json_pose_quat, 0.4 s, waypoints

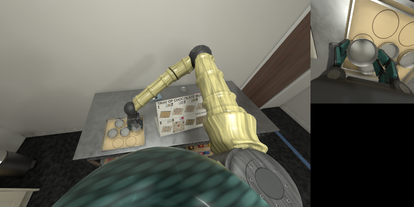R 538 -16 884, 0 1 -100, 21 98 1, 76. Base. Head -20 50. Camera 123 -27 1626, 60 -22 -77, -34 -94 0
{"arm": {"position": [0.538, -0.016, 0.884], "rotation": [0.001, 0.104, 0.995, 0.004], "gripper": 0.076}, "base": [0.000, 0.000, 0.000], "head": [-0.349, 0.873]}

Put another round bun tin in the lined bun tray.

{"arm": {"position": [0.538, -0.017, 0.874], "gripper": 0.073}, "head": [-0.347, 0.872]}
